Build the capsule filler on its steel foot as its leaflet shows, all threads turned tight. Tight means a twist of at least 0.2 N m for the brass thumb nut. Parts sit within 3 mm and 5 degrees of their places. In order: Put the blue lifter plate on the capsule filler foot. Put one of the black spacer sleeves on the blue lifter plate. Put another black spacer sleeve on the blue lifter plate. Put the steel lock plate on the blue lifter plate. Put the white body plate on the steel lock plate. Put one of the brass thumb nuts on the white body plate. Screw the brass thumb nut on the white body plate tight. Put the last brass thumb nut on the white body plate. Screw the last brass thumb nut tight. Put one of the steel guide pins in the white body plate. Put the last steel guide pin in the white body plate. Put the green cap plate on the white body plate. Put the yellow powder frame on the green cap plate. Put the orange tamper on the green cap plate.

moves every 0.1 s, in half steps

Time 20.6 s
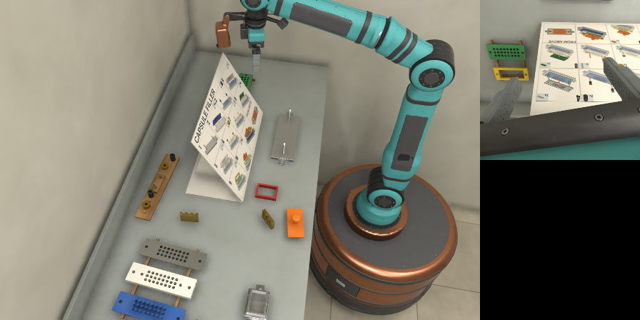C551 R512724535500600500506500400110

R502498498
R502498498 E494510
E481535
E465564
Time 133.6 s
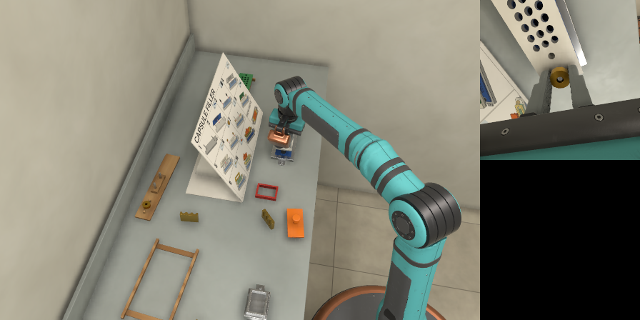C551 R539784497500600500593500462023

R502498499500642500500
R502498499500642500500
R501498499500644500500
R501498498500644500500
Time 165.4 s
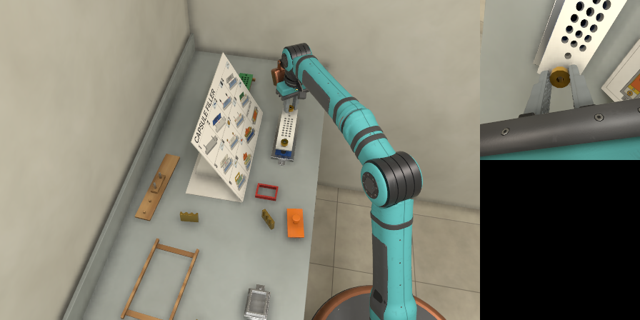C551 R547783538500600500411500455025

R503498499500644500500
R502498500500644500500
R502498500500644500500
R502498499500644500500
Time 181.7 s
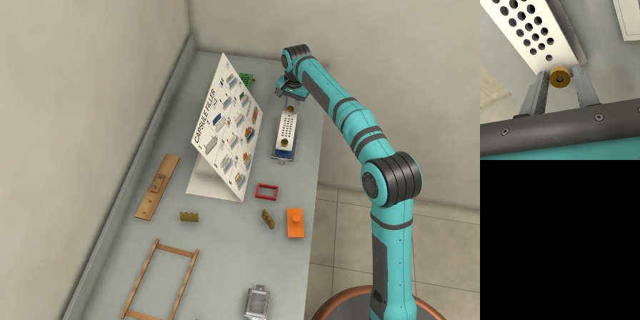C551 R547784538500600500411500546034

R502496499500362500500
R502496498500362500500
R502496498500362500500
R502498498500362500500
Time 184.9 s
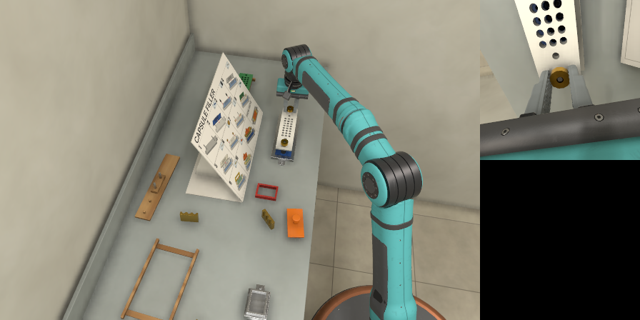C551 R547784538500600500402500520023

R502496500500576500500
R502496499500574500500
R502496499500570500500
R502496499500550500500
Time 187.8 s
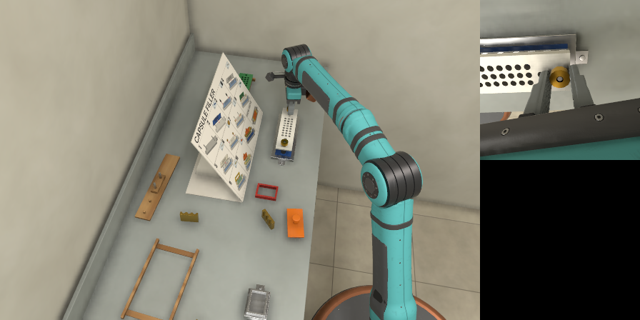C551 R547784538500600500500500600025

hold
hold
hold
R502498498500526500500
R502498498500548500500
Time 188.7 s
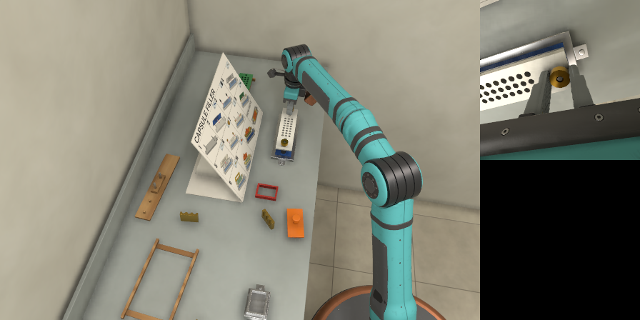C551 R547784538500600500526500597025

hold
hold
R502496499500520500500
R502496499500538500500
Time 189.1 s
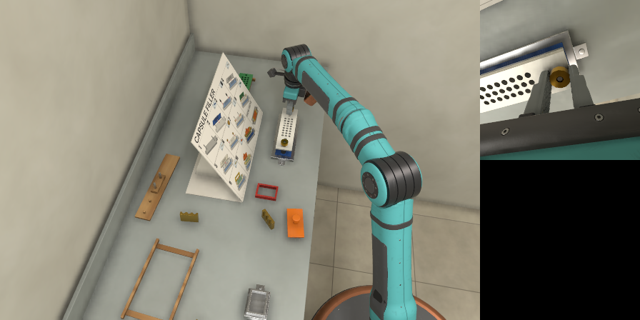C551 R547784538500600500531500595024

R502496499500554500500
R502498499501558502500
R502498499501560502500
R502498499500558500500
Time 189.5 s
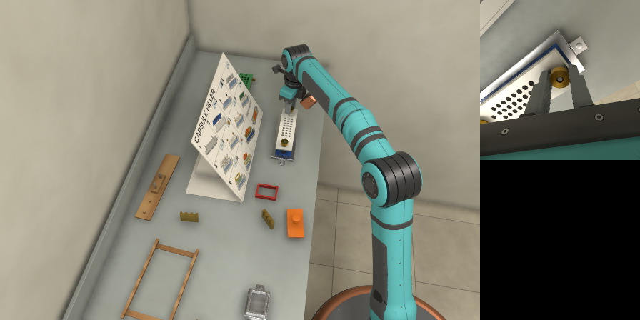C551 R547784538500600500556500583024

R502496499500544500500
hold
hold
hold
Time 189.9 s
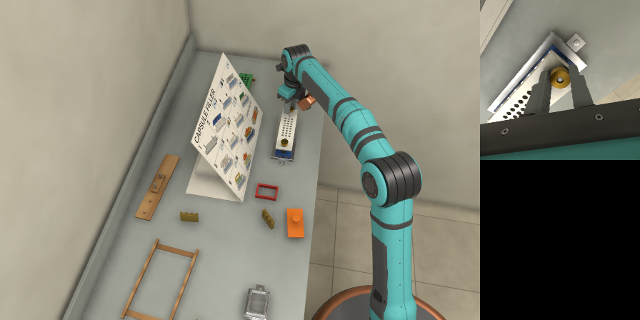C551 R547784538500600500570500571025

hold
R503496497500524500500
R503496497500542500500
R503496497500540500500
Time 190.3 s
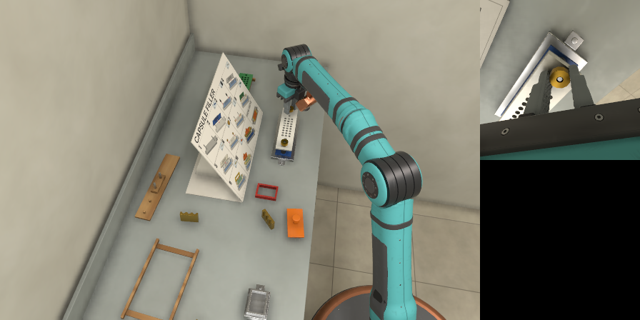C551 R547784538500600500579500561025

R501496498500524500500
hold
hold
hold
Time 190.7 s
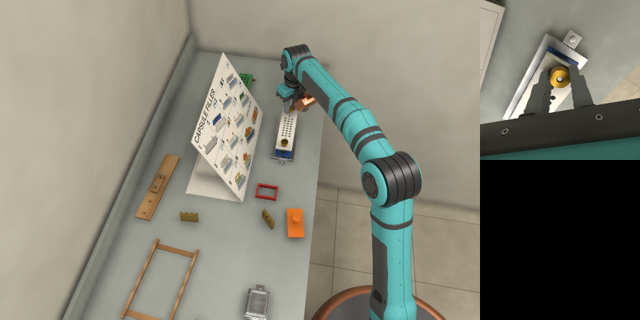C551 R547784538500600500583500556025

R503498499502456501510
R503498499502410501509
R503498500500372500500
R501496499500360500500
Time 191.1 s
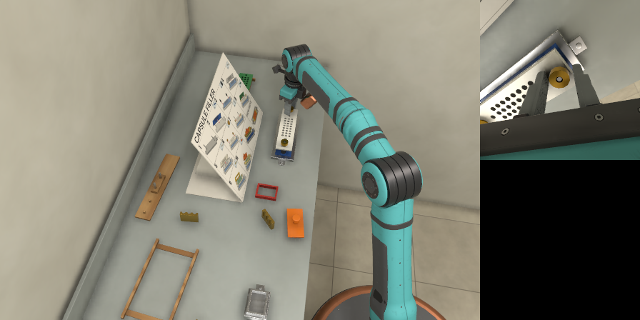C551 R547784538500600500547500588034

R501496497500356500500
R501496497500356500500
R504496497502356500500
R502498498502356500500
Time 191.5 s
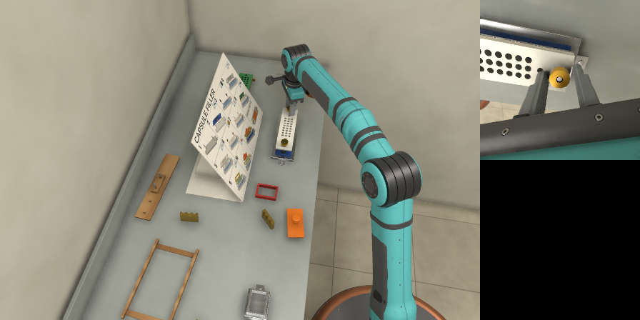C551 R547784538500600500467500594034

R502498499502356500500
R501496498500356500500
R501496498500356500500
R503496497500364500479
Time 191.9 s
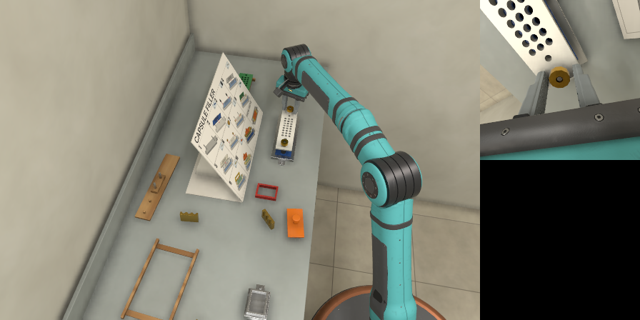C551 R547784538500600500408500539034

R503498498500406500500
R504498499501456502500
R502498498500506502500
R502498498500534500500
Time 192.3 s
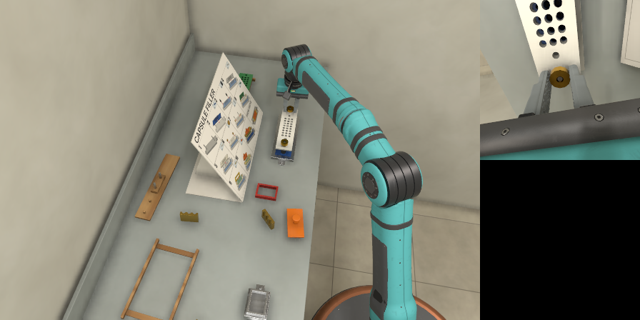C551 R547784538500600500401500515025

R502496498500550500500
R502496500500556500500
R502496499500556500500
R502496499500556500500
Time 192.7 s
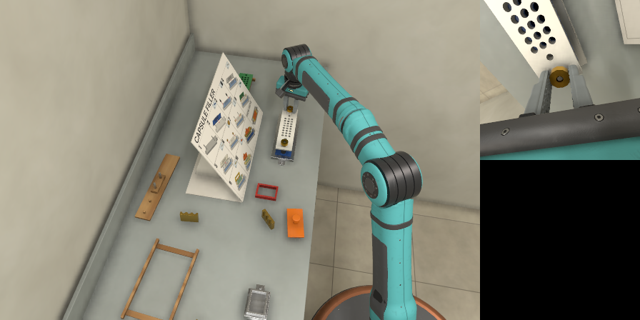C551 R547784538500600500411500545024

R501498497500556500500
R501498497500554500500
R501498497500540500500
hold
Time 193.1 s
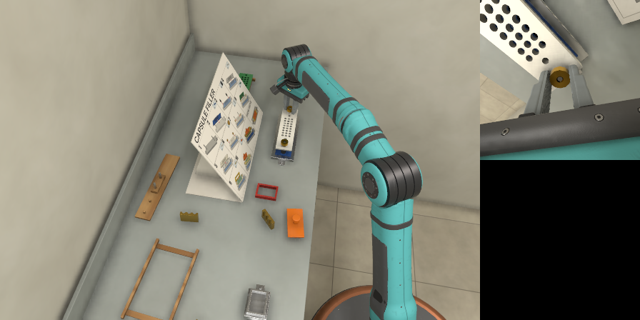C551 R547784538500600500426500567025

hold
hold
hold
R501496499500524500500
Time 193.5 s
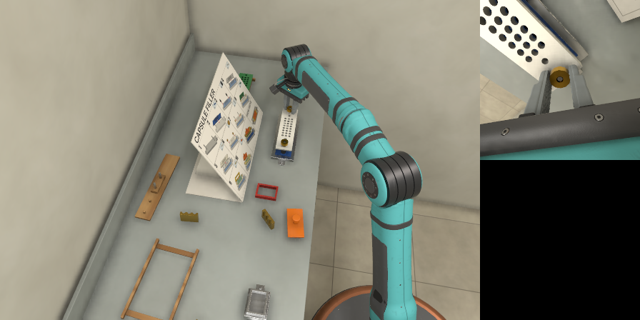C551 R547784538500600500427500568024

R501496499500540500500
R501496499501540501500
hold
hold
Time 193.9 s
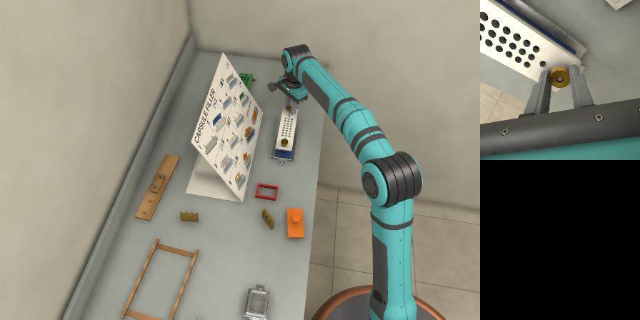C551 R547784538500600500441500581025

hold
hold
R501496498500538500500
R501496498500568500500
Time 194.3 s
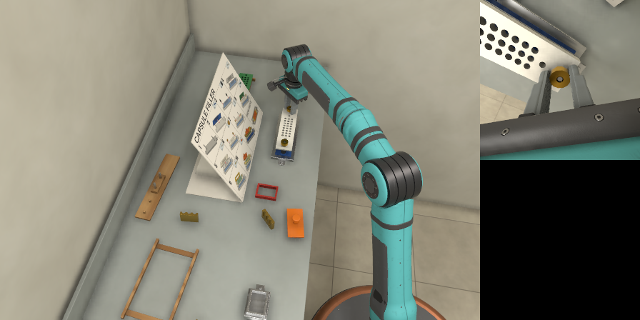C551 R547784538500600500449500586025

R501496498500566500500
R503498499
R503498499500514500500
hold
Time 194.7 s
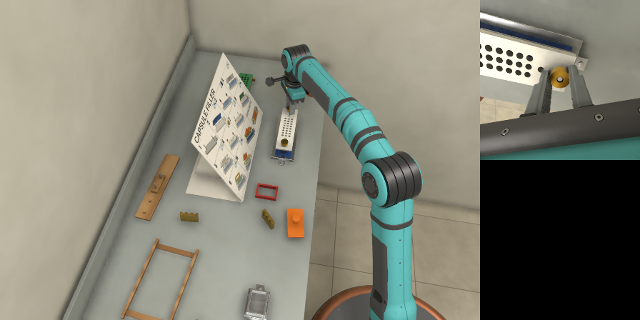C551 R547784538500600500470500596023

hold
hold
R503498499500542500500
R502498499500578500500
R502498499500578500500
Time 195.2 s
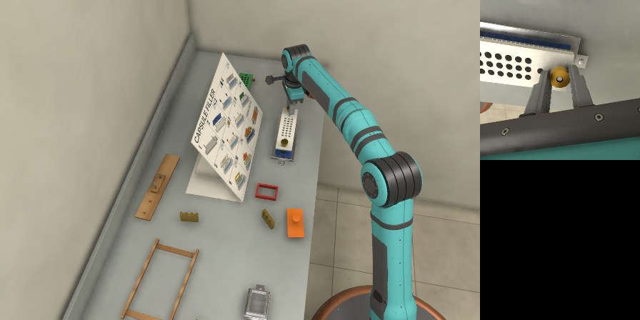C551 R547784538500600500487500599025

hold
hold
hold
hold
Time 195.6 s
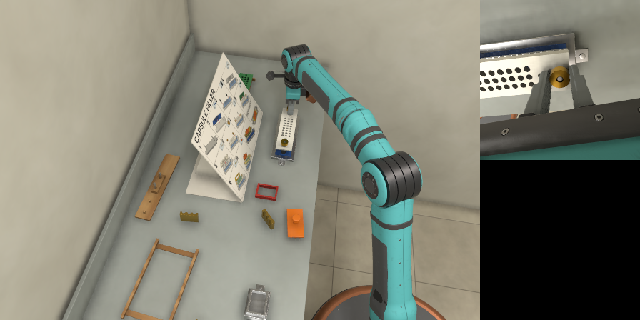C551 R547784538500600500508500600025

hold
R502496498500532500500
R502496498500556500500
R502496498500556500500
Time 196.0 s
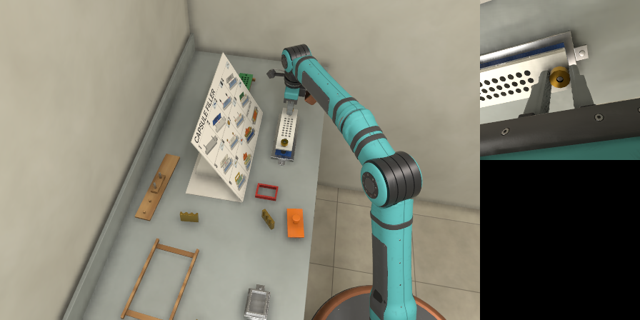C551 R547784538500600500526500597025

hold
hold
hold
hold
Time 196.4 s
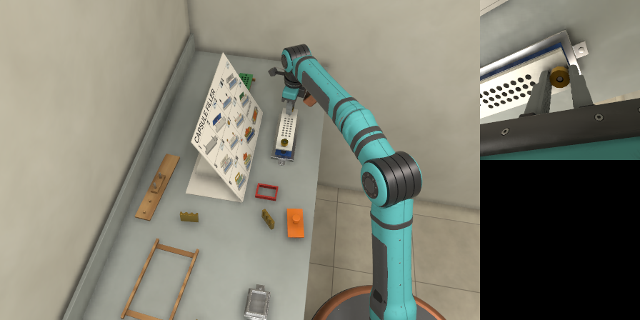C551 R547784538500600500535500594024

R502496499501458502510
R502496499501418502500
R502496499500384500500
R502498498500374500500
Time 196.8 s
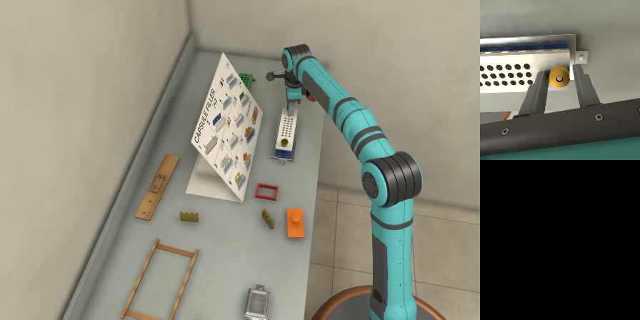C551 R547784538500600500491500600034

R502498498500372500500
R502498498502370500500
R503496499502370501500
R501496498502370501500
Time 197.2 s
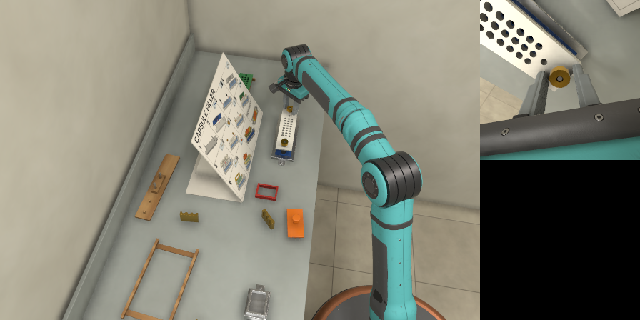C551 R547784538500600500426500567034

R501496499500372500500
R502498499500378500479
R501498497500416500500
R501498498500462500500
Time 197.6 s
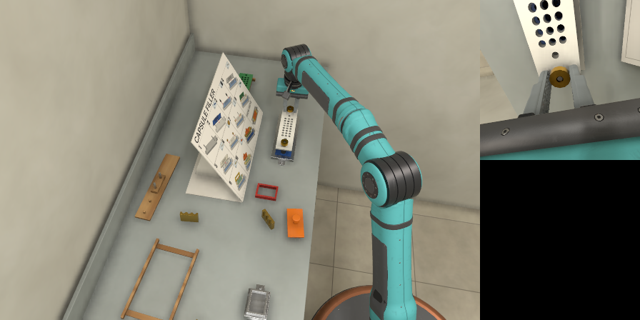C551 R547784538500600500401500512025

R502496498500508500500
R502496498500534500500
R502496498500550502500
R502496498500556502500
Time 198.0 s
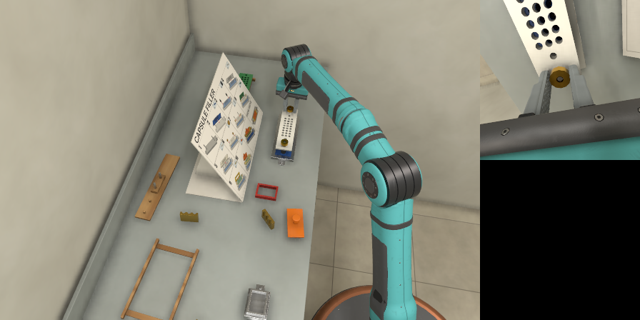C551 R547784538500600500404500529025

R501496498500556500500
R502498499500556500500
R502498499500556500500
R502498499500552500500
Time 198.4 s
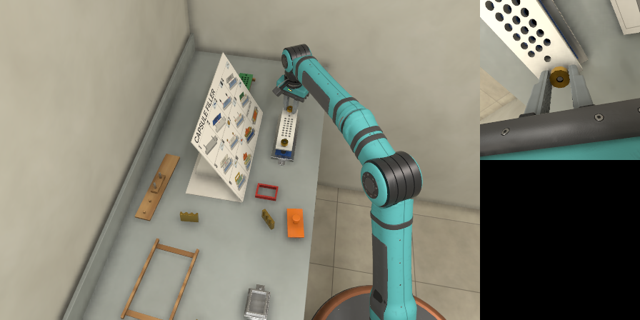C551 R547784538500600500416500554024

R502498499500540500500
hold
hold
hold
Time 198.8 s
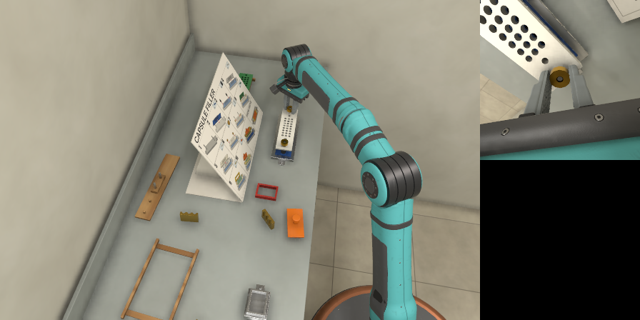C551 R547784538500600500426500567024

hold
R501496499500524500500
R501496499500544500500
R501496499500542500500
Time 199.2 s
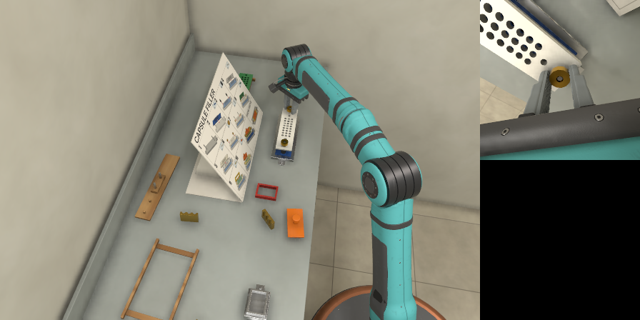C551 R547784538500600500436500577025

hold
hold
hold
hold
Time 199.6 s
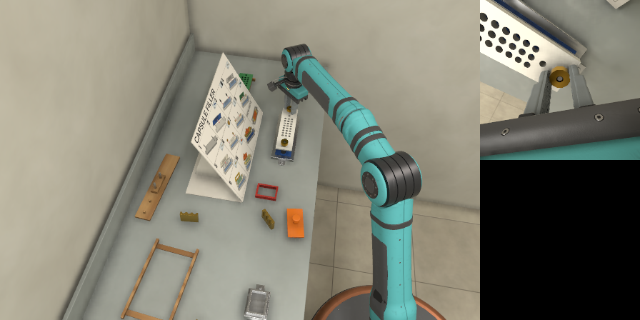C551 R547784538500600499442501581025

R501496498502538501500
R501496498502568501500
R501496498502566501500
hold
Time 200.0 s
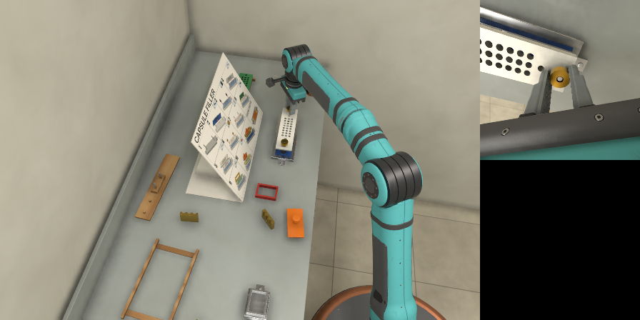C551 R547784538500600500468500595024

R503498499500514500500
hold
hold
hold
R502498499500540500500
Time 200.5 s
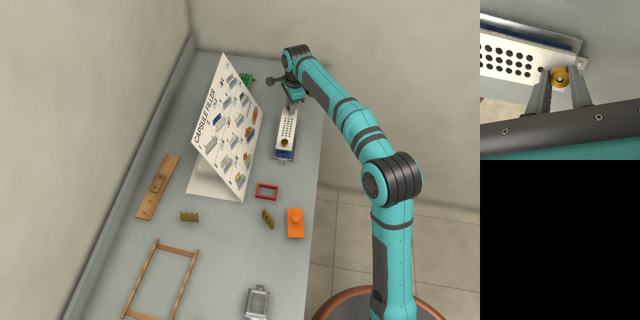C551 R547784538500600500471500596023

R502498499500572500500
R501498498500570500500
R500496498500544500500
hold
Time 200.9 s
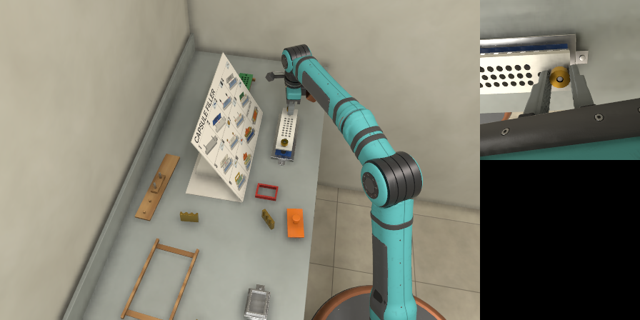C551 R547784538500600500503500600025

hold
hold
hold
R502496498500526500500
